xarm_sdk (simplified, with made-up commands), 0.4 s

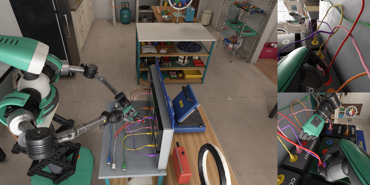R 605 -118 1013, 76 -1 -65, 1 100 0, 2, tips 14 34 124, 17 57 126, 6 45 63, -10 43 56, -22 42 51. L 649 19 854, 76 2 -65, -3 100 0, 2, tips 14 -34 124, 17 -57 126, 7 -45 63, -10 -43 56, -22 -42 51. Base. Camera 566 -889 1840, 5 78 -62, 100 -6 2
right.set_servo_cartesian([605.1, -118.3, 1012.9, 179.8, 49.8, 179.3])
right.set_gripper_position(15)
right.move_thumb(13.5, 34.4, 124.1)
right.move_index(16.7, 57.3, 125.8)
right.move_middle(6.5, 44.8, 63.0)
right.move_ring(-10.3, 43.3, 56.2)
right.move_little(-22.0, 42.0, 51.1)
left.set_servo_cartesian([649.2, 18.7, 853.6, 179.8, 49.6, -178.5])
left.set_gripper_position(20)
left.move_thumb(13.9, -33.8, 124.1)
left.move_index(16.7, -56.8, 125.8)
left.move_middle(6.5, -45.3, 63.1)
left.move_ring(-10.1, -42.8, 56.3)
left.move_little(-22.0, -42.0, 51.0)
base.move(0.0, 0.0, 0.0)

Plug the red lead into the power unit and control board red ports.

right.set_servo_cartesian([620.3, -117.6, 1009.9, 179.7, 49.8, 179.7])
right.set_gripper_position(0)
right.move_thumb(16.5, 41.4, 122.1)
right.move_index(17.6, 49.4, 122.8)
right.move_middle(6.4, 44.8, 63.7)
right.move_ring(-10.5, 43.1, 56.3)
right.move_little(-21.7, 42.0, 51.0)
left.set_servo_cartesian([664.7, 18.7, 845.3, 180.4, 49.8, -178.5])
left.set_gripper_position(0)
left.move_thumb(15.9, -42.3, 121.6)
left.move_index(16.7, -48.8, 123.3)
left.move_middle(6.5, -45.3, 62.2)
left.move_ring(-10.1, -43.8, 55.3)
left.move_little(-21.2, -41.2, 51.5)
base.move(0.1, 0.0, 0.0)
